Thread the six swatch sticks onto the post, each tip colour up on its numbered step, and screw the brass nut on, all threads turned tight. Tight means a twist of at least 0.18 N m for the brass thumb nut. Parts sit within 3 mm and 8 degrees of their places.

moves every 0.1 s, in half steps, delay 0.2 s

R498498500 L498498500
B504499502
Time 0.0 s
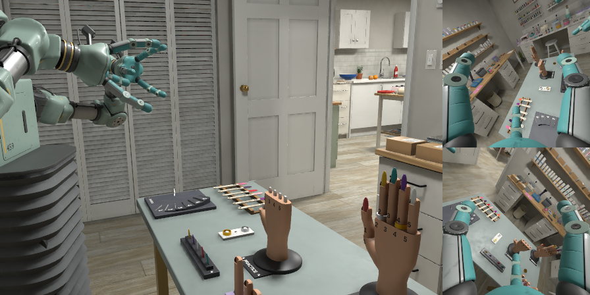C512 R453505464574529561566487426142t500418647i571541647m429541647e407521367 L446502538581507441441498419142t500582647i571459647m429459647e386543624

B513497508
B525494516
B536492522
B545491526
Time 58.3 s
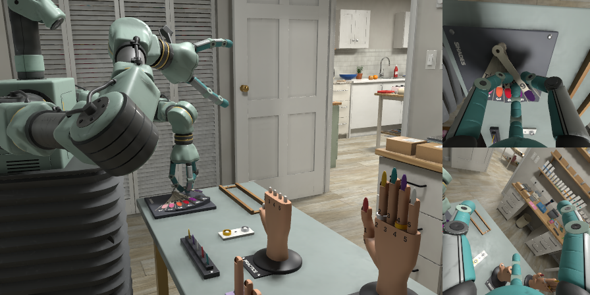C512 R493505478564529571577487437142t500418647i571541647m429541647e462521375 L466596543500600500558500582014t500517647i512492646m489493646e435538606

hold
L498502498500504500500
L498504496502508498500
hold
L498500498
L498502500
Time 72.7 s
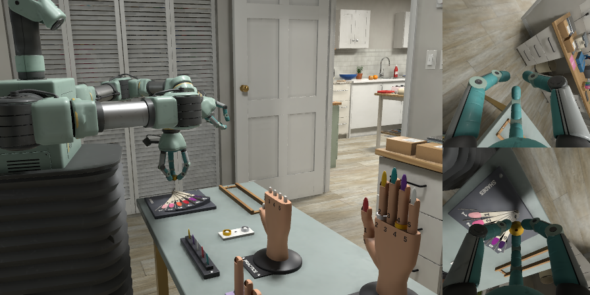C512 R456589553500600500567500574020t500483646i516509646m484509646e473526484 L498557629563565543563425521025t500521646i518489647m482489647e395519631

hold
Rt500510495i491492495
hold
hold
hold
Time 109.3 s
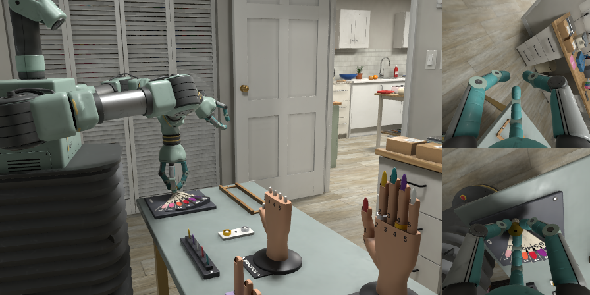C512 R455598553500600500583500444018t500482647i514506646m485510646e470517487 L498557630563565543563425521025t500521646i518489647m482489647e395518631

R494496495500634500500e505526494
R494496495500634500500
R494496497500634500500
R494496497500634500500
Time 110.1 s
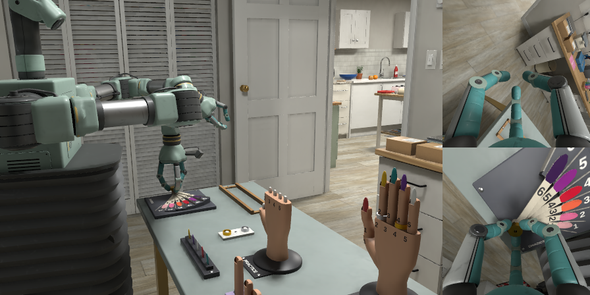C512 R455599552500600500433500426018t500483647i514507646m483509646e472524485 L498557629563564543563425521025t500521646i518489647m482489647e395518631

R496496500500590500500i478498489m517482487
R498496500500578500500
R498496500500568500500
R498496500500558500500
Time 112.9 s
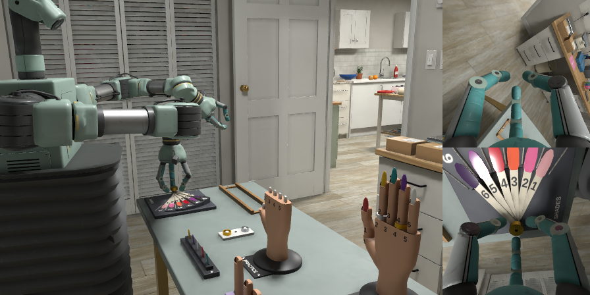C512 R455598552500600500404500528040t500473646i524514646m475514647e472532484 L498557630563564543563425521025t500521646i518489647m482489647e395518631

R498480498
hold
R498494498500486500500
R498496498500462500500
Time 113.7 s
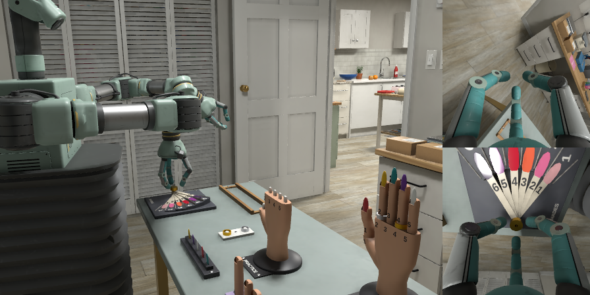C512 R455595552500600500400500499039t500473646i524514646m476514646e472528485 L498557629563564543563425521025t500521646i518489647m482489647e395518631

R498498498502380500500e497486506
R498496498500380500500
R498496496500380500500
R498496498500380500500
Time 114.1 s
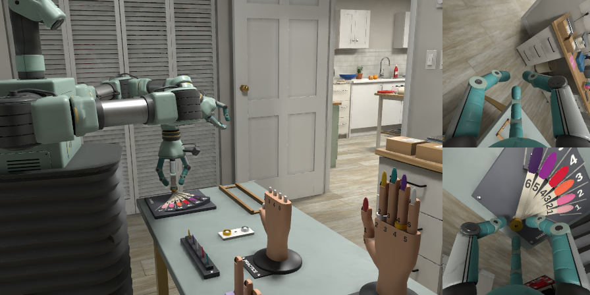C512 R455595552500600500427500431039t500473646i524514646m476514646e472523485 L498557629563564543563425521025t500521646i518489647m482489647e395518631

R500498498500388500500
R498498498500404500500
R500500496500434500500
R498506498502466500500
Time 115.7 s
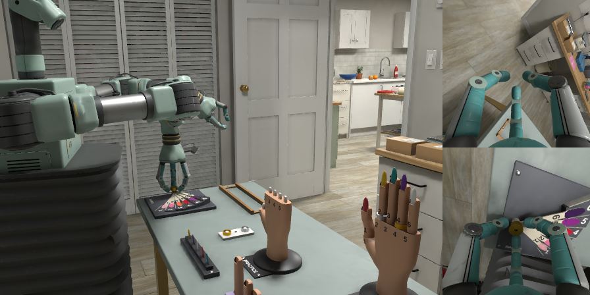C512 R455598552500600500515500401030t500477646i520512646m480512646e471520486 L498557629563564543563425521025t500521646i518489647m482489647e395518631

Rt500504500i496497500m504498500
Rt500499500i496497500m504498500
Rt500502499i497498498m503498498
Rt500509496i489494494m511494494
Rt500515493i482490489m517490489
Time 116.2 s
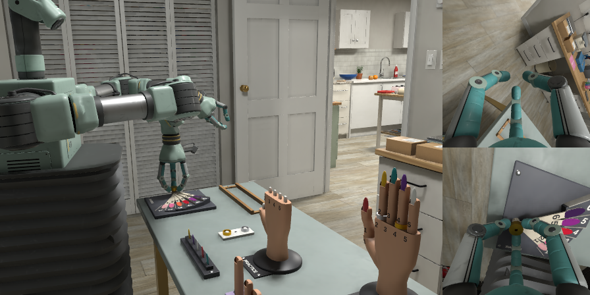C512 R455598552500600500515500401022t500480646i516509647m484509647e471520486 L498557629563564543563425521025t500521646i518489647m482489647e395518631

Rt500516492i481489488m519489488
R498496496500512500500t500515493
R498496496500532500500m519489489
R498496496500548500500
R498496498500552500500i481492489
R498496498500546500500
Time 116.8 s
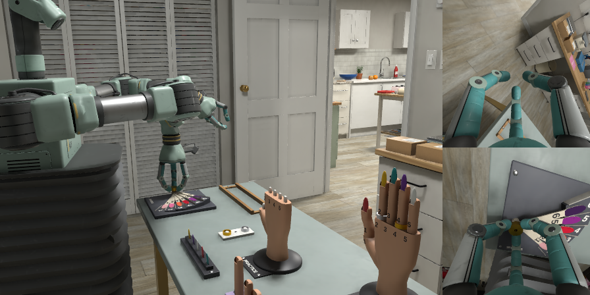C512 R455598552500600499507500400019t500482646i515507646m485509646e471521486 L498557630563565543563425521025t500521646i518489647m482489647e395518631

R498496498500540500500i478495489m515486489
R498496496500528500500i477496489m514484489
R498496498500516500500
Ri477498489m513482489
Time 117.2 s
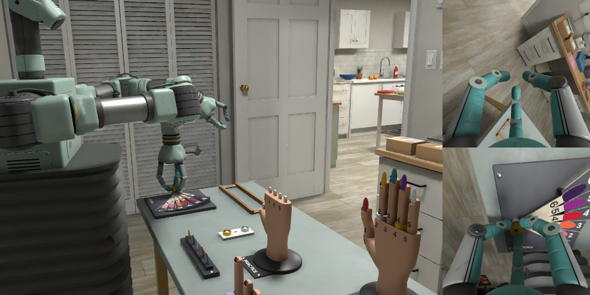C512 R455598552500600499477499403019t500483645i517505646m488512645e471522486 L498557630563564543563425521025t500521646i518489647m482489647e395518631

R498496498
Ri476499489m513481489
hold
Ri476499489m512480489
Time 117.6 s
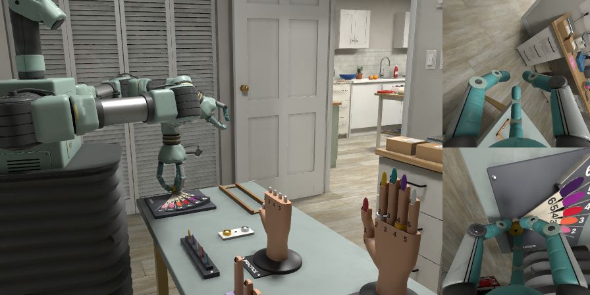C512 R455598552499600499471499404019t500482646i517505646m488512645e471522486 L498557629563564543563425521025t500521646i518489647m482489647e395518631

Ri480493489
R498496498502510498500i482491490
R498496498500524498500m511480489e500516502
R500496498500538500500
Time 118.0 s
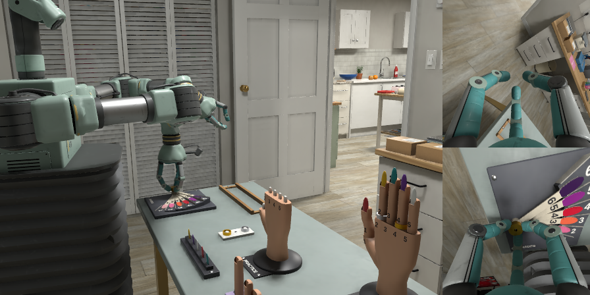C512 R455598552499600499471499404018t500482646i512511645m487511645e471522486 L498557629563564543563425521025t500521646i518489647m482489647e395518631

R500496498500544500500
R500496498500544500500i483491490m511479489
R500496498500542500500
R500496500500534500500
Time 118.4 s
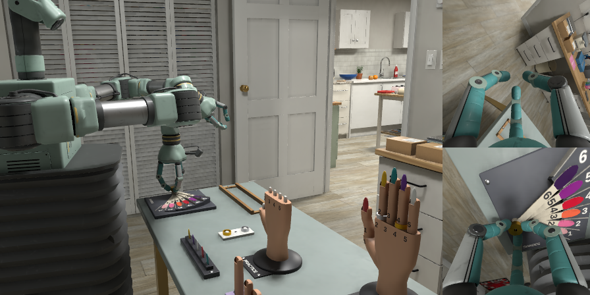C512 R455598552500600500454500411018t500482646i512510645m487511645e472525485 L498557629563565543563425521025t500521646i518489647m482489647e395518631

hold
Rm510478489
hold
hold
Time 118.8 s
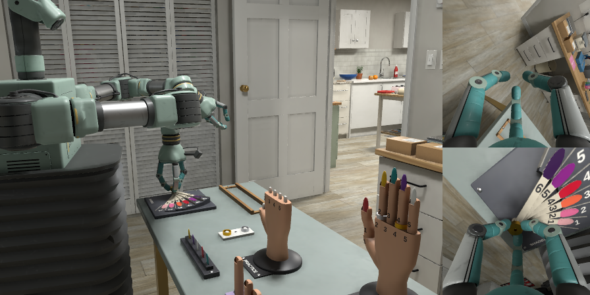C512 R455598552500600500437499423018t500481646i513509646m487511645e472526485 L498557629563564543563425521025t500521646i518489647m482489647e395518631

Rt500508496i491496495m507490495
Rt500499500i499500500m501500500
Rt500499500i501501500m499501500
Rt500497500i502501500m497500500
R498498498500502500500t500496500i502501500m496500500
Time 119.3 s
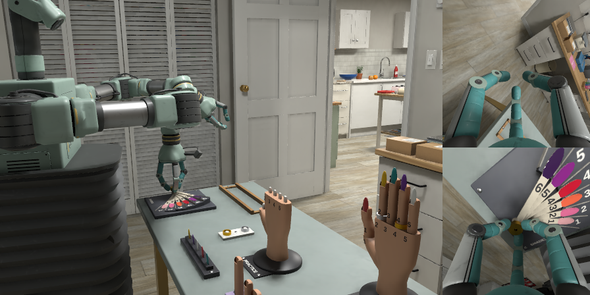C512 R455598552500600500436500423021t500480646i515510646m487513646e472526485 L498557629563564543563425521025t500521646i518489647m482489647e395518631

R498498498t500495500i505502500m494500500
Ri505502500m493500500
Rm495500500
Ri503501500
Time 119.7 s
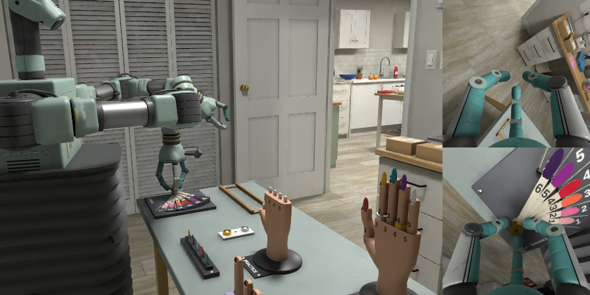C512 R455598552500600500435500424030t500475646i518512646m482513646e472526485 L498557630563565543563425521025t500521646i518489647m482489647e395518631

hold
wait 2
R498478496t500495500i504502500m496502500
R498458496502498498500
R497444492513486491500
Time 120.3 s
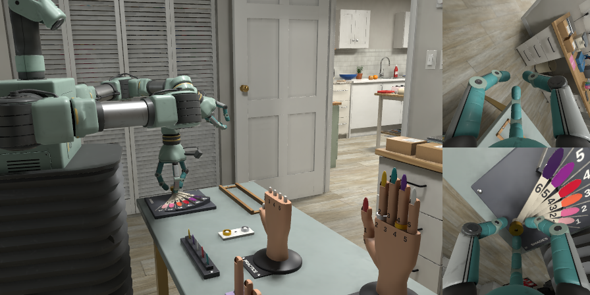C512 R455598552500600500435499424035t500474646i522513646m478514646e472526485 L498557629563564543563425521025t500521646i518489647m482489647e395518631

R495444487524474484500
R496448481533462477500
R494448479537456474500
R494450479539452472500
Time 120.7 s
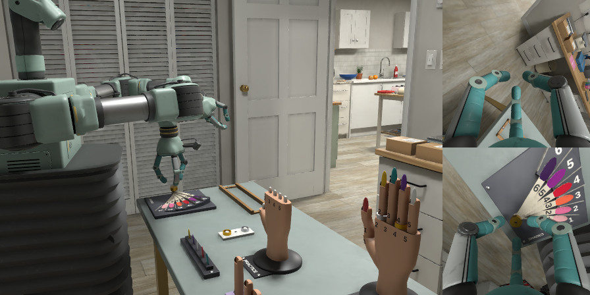C512 R455590552504600507442508419044t500470646i526515646m475515646e474520481 L498557630563564543563425521025t500521646i518489647m482489647e395518631

R494450479541452472500
R496450479541452472500
R496450479541452472500
R496452479541452472500
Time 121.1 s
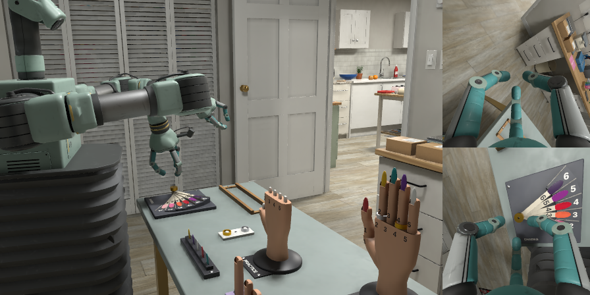C512 R455581549515593534471537412044t500470646i526515646m474516646e480515469 L498557629563564543563425521025t500521646i518489647m482489647e395518631

R496454479539454474500
R496458481537458476500
R498462484530464479500
R497476488520478486500
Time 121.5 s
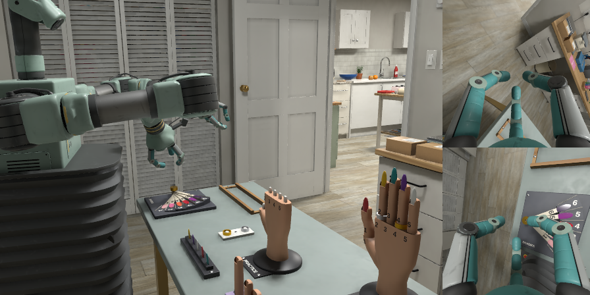C512 R454572546516577561506561421044t500470646i526515646m474516646e484515453 L498557629563564543563425521025t500521646i518489647m482489647e395518631

hold
R498496498502498498500
R498498500
hold
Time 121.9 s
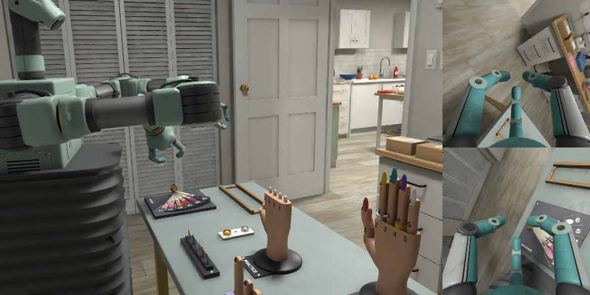C512 R454567545512566574524570433044t500470646i526515646m474516646e485518444 L498557629563564543563425521025t500521646i518489647m482489647e395518631

hold
hold
hold
hold
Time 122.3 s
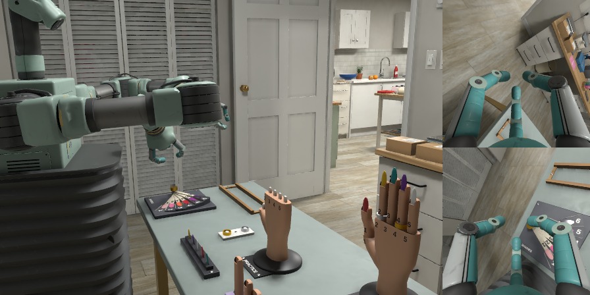C512 R454567545512566574525570433044t500470646i526515646m474516646e485518444 L498557630563565543563425521025t500521646i518489647m482489647e395518631

hold
hold
hold
hold
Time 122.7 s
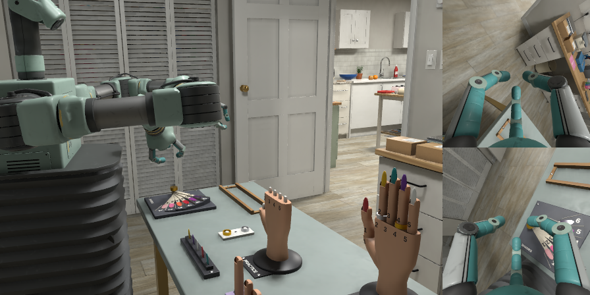C512 R454567545512566574525570433044t500470646i526515646m474516646e485518444 L498557629563564543563425521025t500521646i518489647m482489647e395518631

hold
hold
hold
hold
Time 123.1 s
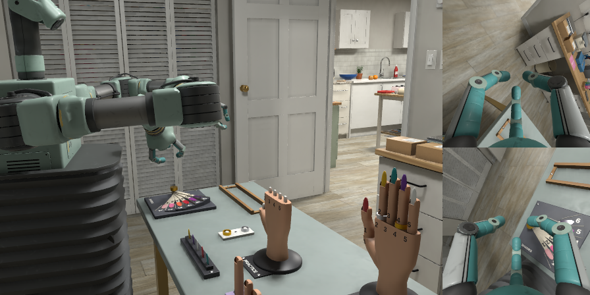C512 R454567545512566574524570433044t500470646i526515646m474516646e485518444 L498557629563564543563425521025t500521646i518489647m482489647e395518631

done
